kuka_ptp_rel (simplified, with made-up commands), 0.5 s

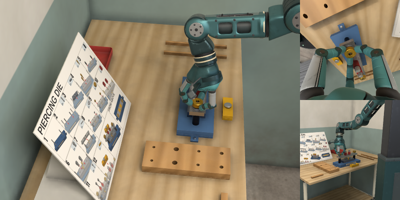R joints -29 36 45 22 -101 49, 476 247 913, 17 -6 -98, 93 -33 18, 26, tips 0 -21 151, 19 11 151, -19 11 152. Torso joints 845. Base. Camera -71 1180 1849, 46 -60 -66, -79 -62 0

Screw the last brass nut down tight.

PTP_REL {A1 0.38, A2 -7.31, A3 13.24, A4 3.02, A5 24.75, A6 59.54}
GRIP(11.2)
